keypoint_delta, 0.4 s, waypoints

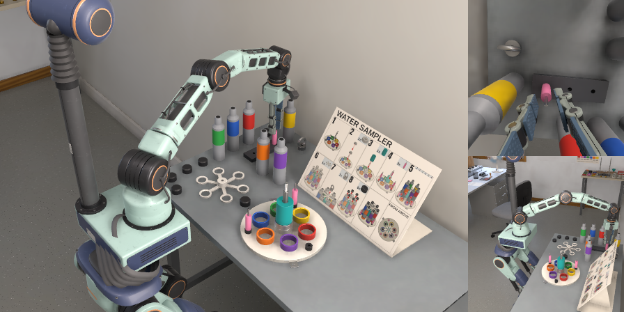R 149 1171 1774, 0 100 0, -51 0 -86, 30. Base. Camera 1264, 0 59 81, 100 0 0

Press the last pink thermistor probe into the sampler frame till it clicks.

R500501501486501473516501525 B500500501
